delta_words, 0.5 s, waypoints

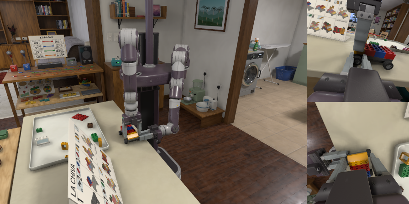R -113 602 919, 0 100 0, -89 0 -45, 73. L -73 639 943, -89 -1 -46, -46 1 89, 27. Base. Camera 662, 0 41 91, 100 -1 0

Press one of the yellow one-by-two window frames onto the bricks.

R left 101 up 28 near 20 cw 9 close 30 L down 1 tipaway 0 close 27 B500500500
